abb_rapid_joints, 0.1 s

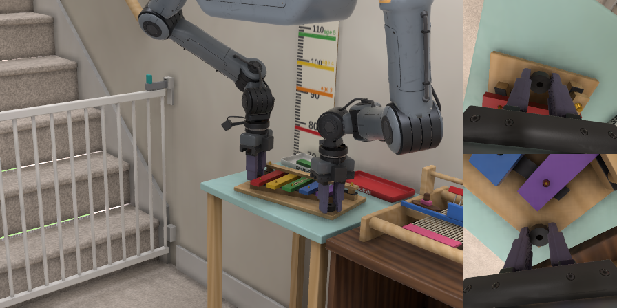R joints 6 8 -55 86 -56 -78 -135, 238 23 28, 0 -1 -100, 91 -42 0, 27. L joints 12 57 -60 105 -52 -42 35, 251 299 34, 0 0 -100, 97 24 0, 29. Torso joints 589. Base. Camera -933 -908 622, 64 71 -30, 74 -67 1
T_ROB_R: MoveAbsJ [6.4,8.0,-55.2,86.2,-55.8,-78.4,-134.9], vmax, fine, tool0;
T_ROB_R: g_MoveTo 26.8;
T_ROB_L: MoveAbsJ [11.7,57.3,-60.5,104.6,-51.5,-41.7,35.0], vmax, fine, tool0;
T_ROB_L: g_MoveTo 28.8;
Set_torso [588.7];
Set_base [0.0,0.0,0.0];

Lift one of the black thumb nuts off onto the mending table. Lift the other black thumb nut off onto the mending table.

T_ROB_R: MoveAbsJ [6.5,8.1,-55.2,86.1,-55.7,-78.3,-135.0], vmax, fine, tool0;
T_ROB_R: g_MoveTo 0.0;
T_ROB_L: MoveAbsJ [11.7,56.8,-60.9,103.4,-50.3,-41.4,32.6], vmax, fine, tool0;
T_ROB_L: g_MoveTo 0.0;
Set_base [-0.1,-0.1,0.0];
